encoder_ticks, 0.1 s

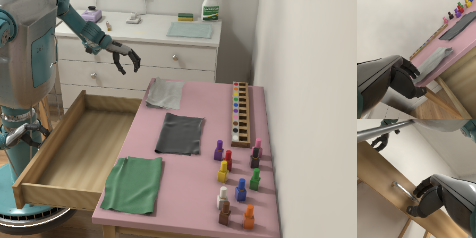R joints -6 44 -79 89 -116 -104 134, 229 -239 681, 94 1 -34, 34 1 94, 37, tips 15 21 124, 21 73 125, 5 73 126. L joints 41 25 -54 137 -9 -101 56, 475 102 840, 31 1 -95, -95 -1 -31, 37, tips 15 -21 124, 21 -73 125, 4 -73 125. Torso joints 199. Base. Camera 875 -1483 1560, -10 86 -51, 99 13 3
1982,2544,1151,3056,729,863,3574,37,15,21,124,21,73,125,5,73,126,2514,2338,1430,3602,1944,897,2690,37,15,-21,124,21,-73,125,4,-73,125,199,0,0,2048

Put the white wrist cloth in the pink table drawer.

1948,2541,1175,3056,705,863,3576,38,15,21,124,21,72,125,5,73,126,2514,2338,1430,3602,1944,897,2690,37,15,-20,124,21,-73,125,4,-73,125,200,0,0,2048
